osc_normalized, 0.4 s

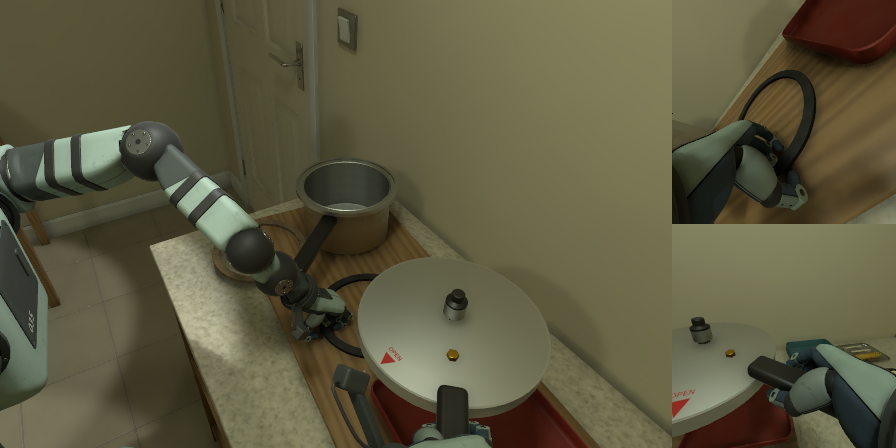R 536 -420 241, 40 60 -70, 85 -53 4, 6, tips 13 29 103, 18 55 105, 4 40 102, -10 47 103. L 547 -83 10, -9 -1 -100, -99 -10 9, 19, tips 13 -17 91, 14 -61 90, 6 -36 63, -8 -34 55. Base. Camera 324 -600 712, 33 71 -62, 90 -43 0

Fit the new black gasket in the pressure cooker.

[0.000, 0.000, 0.000, 0.000, 0.000, 0.000, 1.00, 0.000, 0.000, 0.000, 0.000, 0.000, 0.000, 0.000, 0.000, 0.000, 0.000, 0.000, 0.000, -0.001, 0.000, -0.006, 0.000, 0.000, 0.000, 0.60, 0.006, -0.022, 0.000, 0.003, 0.018, 0.005, 0.000, 0.000, 0.000, 0.000, 0.000, 0.000, 0.000, 0.000, 0.000]
